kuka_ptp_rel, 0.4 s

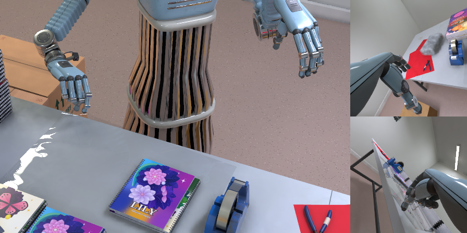R joints -45 4 35 101 121 -55 -119, 187 -386 39, 49 -12 -86, 86 26 45, 10, tips 17 64 127, 16 112 127, 7 69 81, -10 63 72, -21 61 63. L joints 32 8 -12 134 -2 -114 21, 485 98 293, 0 0 -100, -100 0 0, 108, tips 16 -23 126, 25 -155 127, 7 -155 127, -11 -156 122, -28 -156 103. Torso joints 459. Camera 1437 -717 1089, -68 35 -64, 42 91 6

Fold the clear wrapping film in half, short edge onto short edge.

R: PTP_REL {A1 -0.02, A2 0.18, A3 0.07, A4 -0.54, A5 -0.17, A6 -0.12, A7 -0.05}
R: GRIP(0.0)
R: SET_thumb({thumb_x 0.3, thumb_y 5.9, thumb_z 0.3})
R: SET_index({index_x 0.0, index_y -6.1, index_z 0.1})
